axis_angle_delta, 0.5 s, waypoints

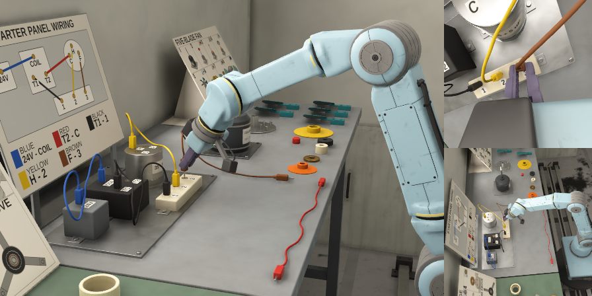R 606 -129 68, 55 -14 -82, -24 -97 0, 12. Base. Camera 160 1040 481, 28 -91 -29, -95 -30 0

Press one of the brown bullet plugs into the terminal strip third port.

position: 0.0 0.0 -1.3; rotation: 0.14 0.99 0.04 1.0; gripper: 0.0
base: 0.0 0.0 0.0
